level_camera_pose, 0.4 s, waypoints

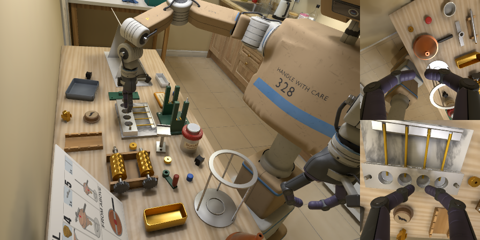R -109 591 825, 1 100 -2, 38 -2 -93, 17, tips 0 -18 146, 0 16 146. L 322 391 293, 0 100 -1, -100 0 6, 13, tips 0 15 130, 0 -15 130. Base. Camera 671, 11 59 80, 98 -18 0
R473648456501600498538498407017t500500500i500500500 L581598323500600499400500506013t500500500i500500500 B500500500

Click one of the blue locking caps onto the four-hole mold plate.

R480640433501600499558498419032t500493500i500508500
